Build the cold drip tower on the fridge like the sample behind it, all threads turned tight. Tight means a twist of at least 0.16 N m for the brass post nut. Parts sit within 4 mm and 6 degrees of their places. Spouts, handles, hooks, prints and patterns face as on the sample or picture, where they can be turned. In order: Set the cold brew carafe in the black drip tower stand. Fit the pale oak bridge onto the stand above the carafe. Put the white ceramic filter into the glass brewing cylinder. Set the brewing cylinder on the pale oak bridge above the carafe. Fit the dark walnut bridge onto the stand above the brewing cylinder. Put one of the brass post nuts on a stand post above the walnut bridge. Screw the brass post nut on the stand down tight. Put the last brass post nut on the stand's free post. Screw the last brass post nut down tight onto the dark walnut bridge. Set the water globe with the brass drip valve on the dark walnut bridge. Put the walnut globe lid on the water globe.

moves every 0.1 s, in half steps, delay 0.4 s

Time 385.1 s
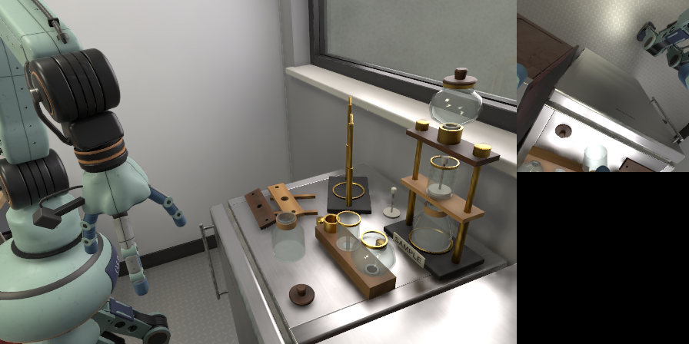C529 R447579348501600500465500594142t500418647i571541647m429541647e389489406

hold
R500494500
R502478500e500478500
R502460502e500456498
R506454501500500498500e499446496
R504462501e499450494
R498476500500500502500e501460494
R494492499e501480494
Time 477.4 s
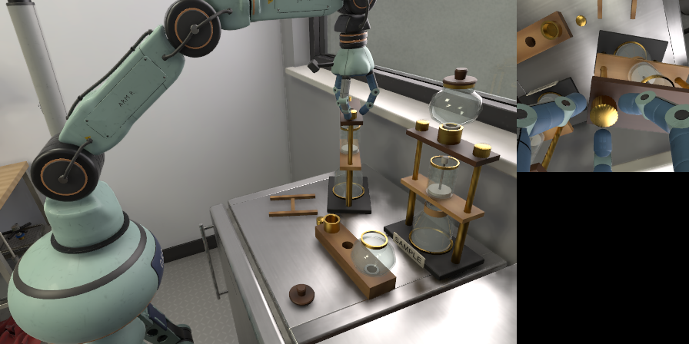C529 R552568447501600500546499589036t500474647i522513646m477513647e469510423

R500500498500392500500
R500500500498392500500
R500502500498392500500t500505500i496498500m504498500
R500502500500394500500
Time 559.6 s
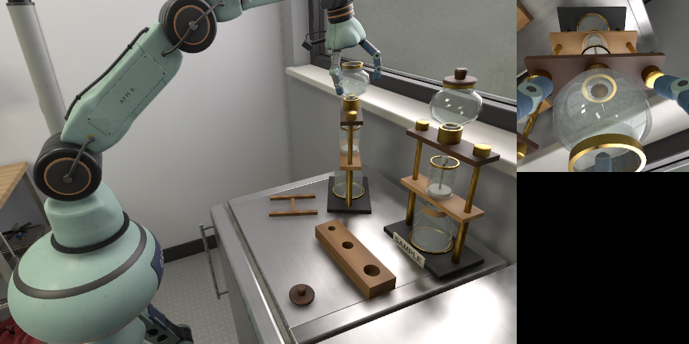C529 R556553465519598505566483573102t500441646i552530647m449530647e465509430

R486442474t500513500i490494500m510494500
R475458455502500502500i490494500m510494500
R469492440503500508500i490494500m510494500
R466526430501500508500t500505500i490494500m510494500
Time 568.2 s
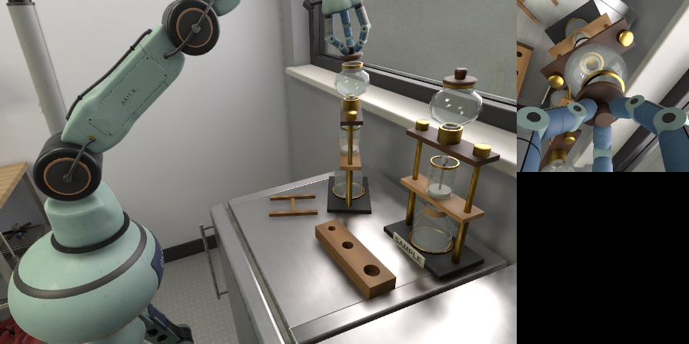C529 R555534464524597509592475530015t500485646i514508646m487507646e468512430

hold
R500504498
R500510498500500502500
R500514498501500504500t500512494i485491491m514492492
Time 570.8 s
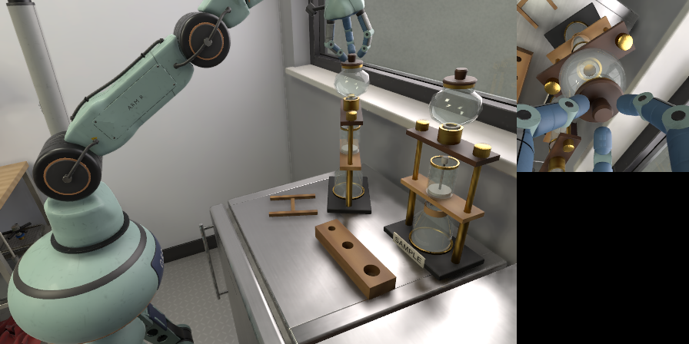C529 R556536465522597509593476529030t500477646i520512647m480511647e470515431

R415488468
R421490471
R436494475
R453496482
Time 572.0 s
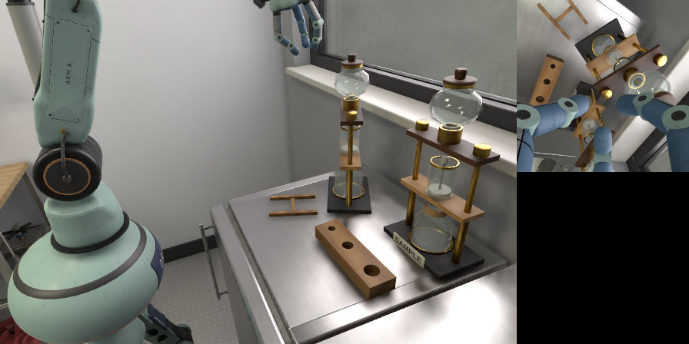C529 R525528453526596511591472529030t500477646i520512647m480511647e429479415

hold
hold
hold
hold
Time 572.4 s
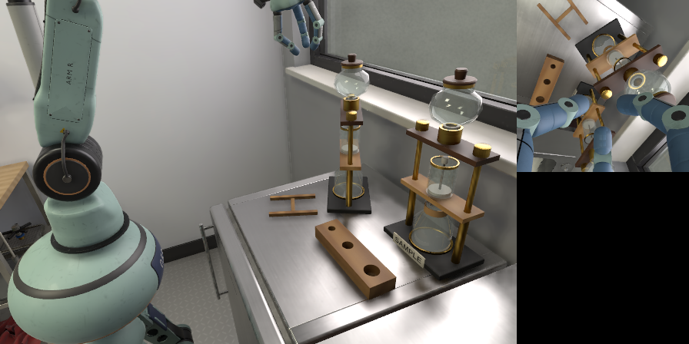C529 R525528453526596511591472529030t500477646i520512647m480511647e430479415

hold
hold
hold
hold
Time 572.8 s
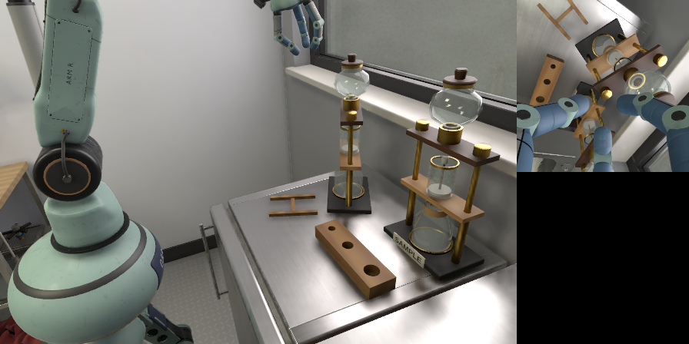C529 R525528453526596511591472529030t500477646i520512647m480511647e430479415

done
